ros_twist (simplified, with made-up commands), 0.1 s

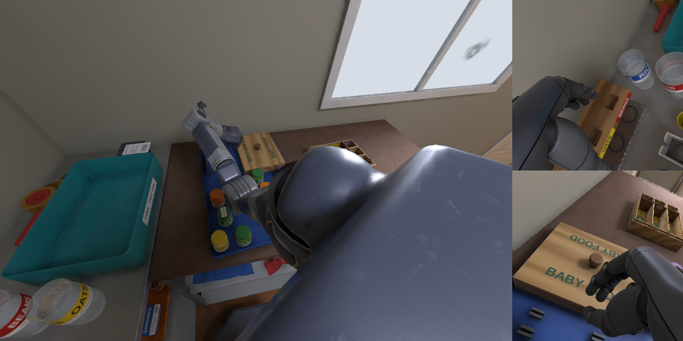R 540 -558 129, 23 -27 -93, -65 -76 6, 12, tips 15 33 125, 24 60 126, 6 60 125, -10 40 66, -21 40 59. L 429 355 346, 0 0 -100, -99 -15 0, 96, tips 15 12 123, 21 -106 124, 4 -106 125, -13 -107 122, -28 -104 102. Base. Head -56 47. Camera 78 -66 661, 38 -56 -73, -83 -56 0

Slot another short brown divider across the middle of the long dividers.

right_twist: {linear: {x: 0.153, y: 0.111, z: -0.050}, angular: {x: 0.00, y: 0.00, z: 0.00}}
right_gripper: {position: 0.012}
right_thumb: {thumb_x: 0.000, thumb_y: 0.000, thumb_z: 0.000}
right_index: {index_x: 0.000, index_y: 0.000, index_z: 0.000}
right_middle: {middle_x: 0.000, middle_y: 0.000, middle_z: 0.000}
right_ring: {ring_x: 0.000, ring_y: 0.000, ring_z: 0.000}
right_little: {little_x: 0.000, little_y: 0.000, little_z: 0.000}
left_twist: {linear: {x: 0.000, y: 0.000, z: 0.000}, angular: {x: 0.00, y: 0.00, z: 0.00}}
left_gripper: {position: 0.096}
left_thumb: {thumb_x: 0.000, thumb_y: 0.000, thumb_z: 0.000}
left_index: {index_x: 0.000, index_y: 0.000, index_z: 0.000}
left_middle: {middle_x: 0.000, middle_y: 0.000, middle_z: 0.000}
left_ring: {ring_x: 0.000, ring_y: 0.000, ring_z: 0.000}
left_little: {little_x: 0.000, little_y: 0.000, little_z: 0.000}
cmd_vel: {linear: {x: 0.000, y: 0.000}, angular: {z: 0.00}}
head: {pan: 0.00, tilt: 0.00}
